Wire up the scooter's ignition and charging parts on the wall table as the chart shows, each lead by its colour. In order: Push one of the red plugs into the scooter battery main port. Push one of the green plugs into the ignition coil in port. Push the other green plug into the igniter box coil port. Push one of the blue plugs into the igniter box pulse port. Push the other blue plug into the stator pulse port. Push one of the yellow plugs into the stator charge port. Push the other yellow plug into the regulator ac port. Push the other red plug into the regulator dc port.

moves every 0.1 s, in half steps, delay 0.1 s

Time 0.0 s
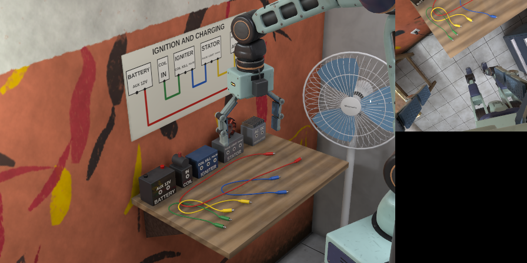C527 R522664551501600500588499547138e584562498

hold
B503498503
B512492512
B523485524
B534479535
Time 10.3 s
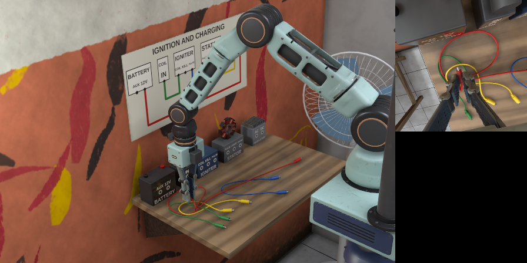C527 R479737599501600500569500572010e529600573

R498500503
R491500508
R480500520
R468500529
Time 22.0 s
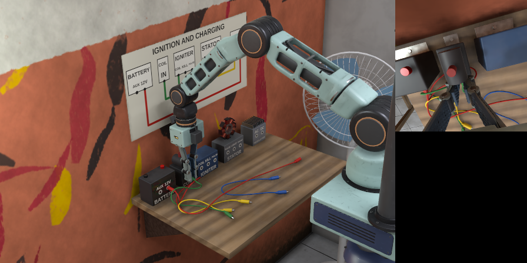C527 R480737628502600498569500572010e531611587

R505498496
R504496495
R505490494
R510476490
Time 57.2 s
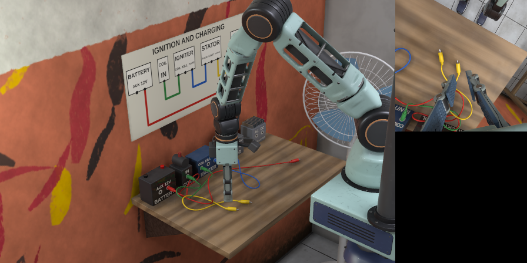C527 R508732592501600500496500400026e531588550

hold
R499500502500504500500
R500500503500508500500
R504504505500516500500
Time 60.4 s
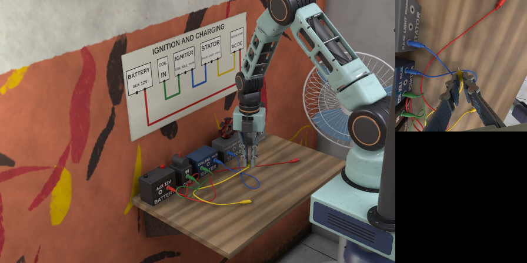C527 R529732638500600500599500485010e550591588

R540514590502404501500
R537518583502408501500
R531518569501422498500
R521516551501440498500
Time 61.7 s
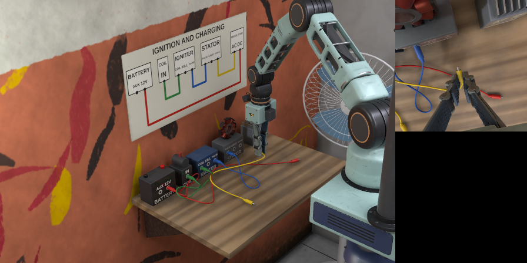C527 R539737663501600500569500572010e566604608

R480500517
R468500529
R462500537
R462500537
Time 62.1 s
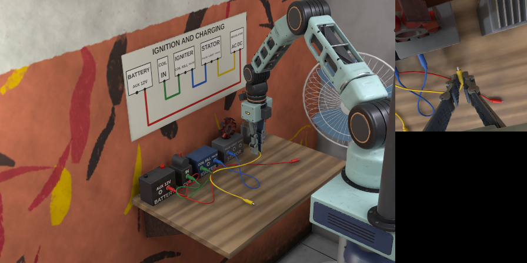C527 R535737667501600500569500572010e564607609

R467500530
R473500525
R480500520
R484500515
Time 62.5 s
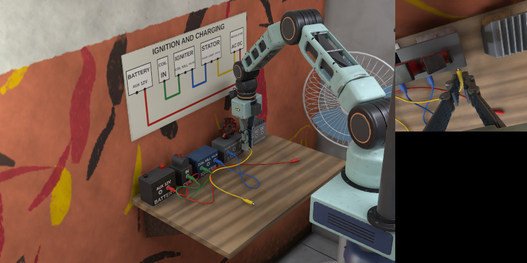C527 R528737674501600500569500572010e560614612

R480500520
R473500525
R472500527
R472498527
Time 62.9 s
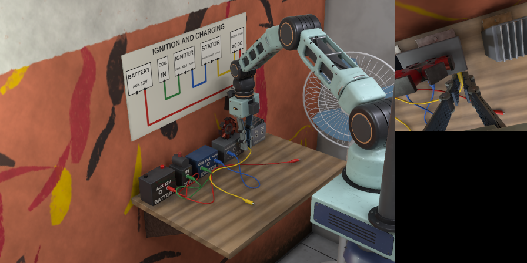C527 R528737675503600497570500572010e559618613

hold
hold
hold
hold
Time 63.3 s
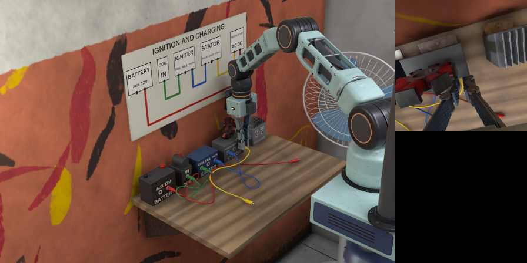C527 R526738676503600498569500572010e558620613

R494496508
R500496503504500505510
R502496501502500504508
hold
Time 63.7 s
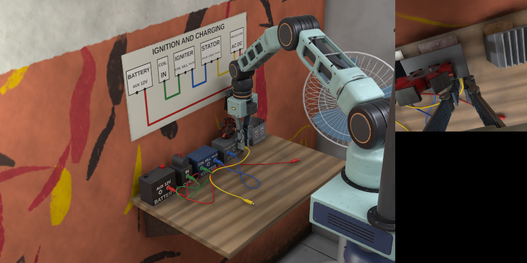C527 R526737676501600499569500572013e559618613

R501500498
hold
R502500497
R504500495
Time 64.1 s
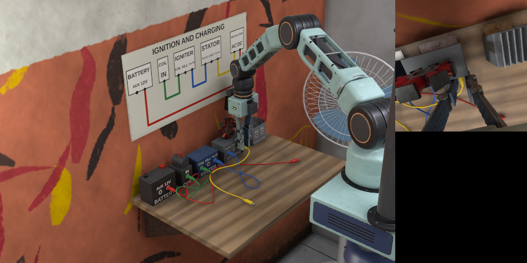C527 R526737676500600499569500572018e560617613

R506502495
R506502495
hold
hold
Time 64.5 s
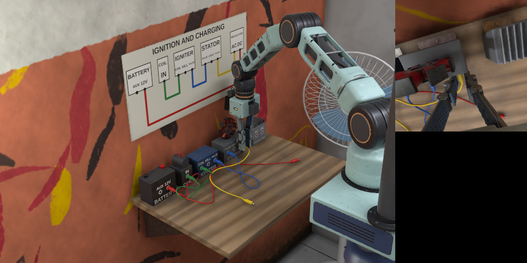C527 R527737675500600499569500572018e560616612

R500502500500500500482
hold
hold
hold
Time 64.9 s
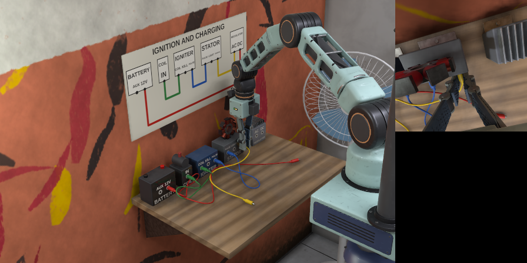C527 R527737675500600499569500572011e560616612

hold
hold
hold
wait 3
R494500508
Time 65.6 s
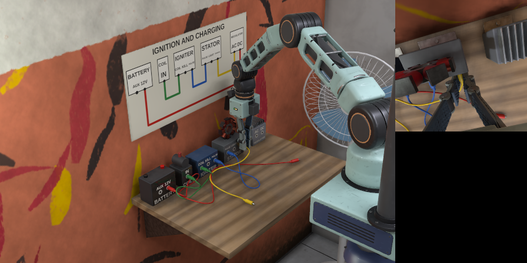C527 R527738675500600499569500572010e560616612

R488498513
R481500521
R476500525
R476500525
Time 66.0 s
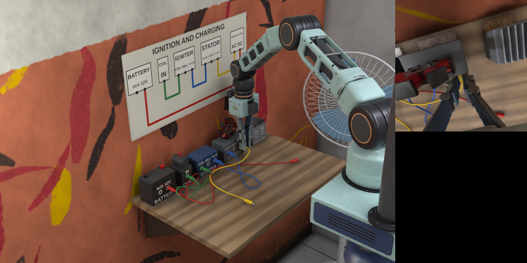C527 R527737675502600497569501572010e560619613

hold
hold
hold
R492498511
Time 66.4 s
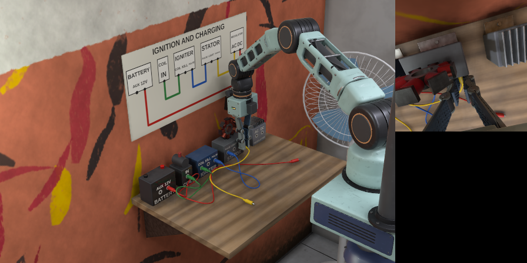C527 R526738676503600496569501572010e559620614

R500498503506500505516
R502498501
R503498500
R502496497
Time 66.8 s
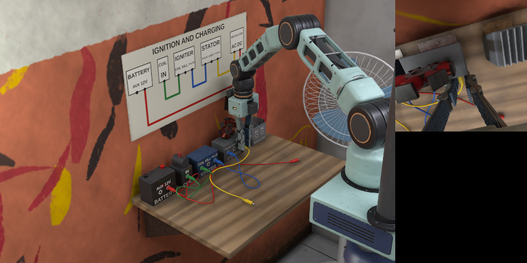C527 R526737676501600499569500572022e560618613

R504490495502500501500
R508476489
R515464484500502500500
R516460479500508500500
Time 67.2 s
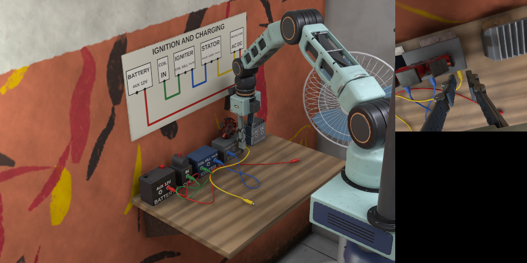C527 R528734674500600500569500572026e561614612

R515466471500520500500
R506478459500544500500
R500490447498568499500
R494498432498588499500
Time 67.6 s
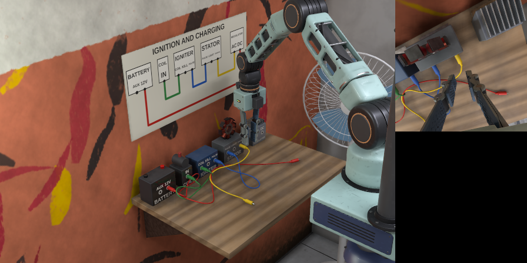C527 R530727667500600500585500553026e562604606

R492500421500600500500
R491500416500606500500
R492500414499610502500
R491500416499608502500
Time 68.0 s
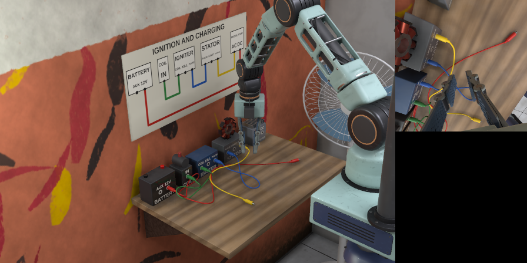C527 R529727649500600500598500480026e554595595

R492500414498608499500
R491500413498610499500
R491500413498608499500
R492504414498608499500
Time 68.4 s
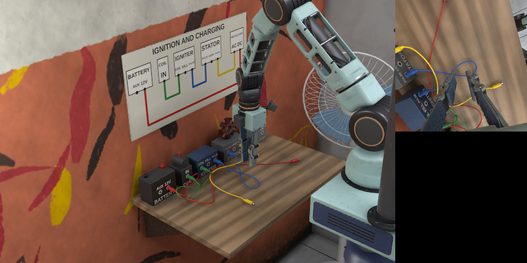C527 R527727630500600501551501414026e546588580

R491508416497608500500
R491514416497608500500
R494516422498602499500
R494516435498586499500
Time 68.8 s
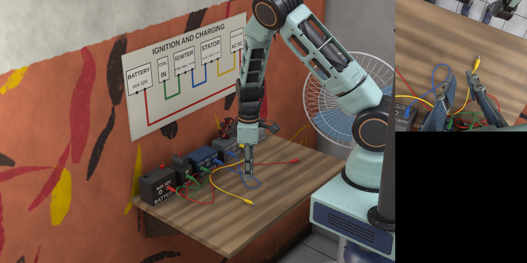C527 R525729612500600500473500404026e538586566

R495514454498566499500
R498510473498540499500
R498506486500520500500
R499502494
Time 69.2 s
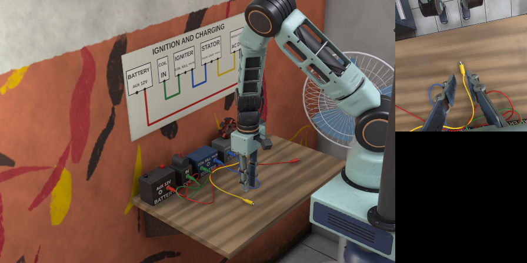C527 R524732603501600500435500424026e533587558

hold
hold
hold
R499504502
R497510500
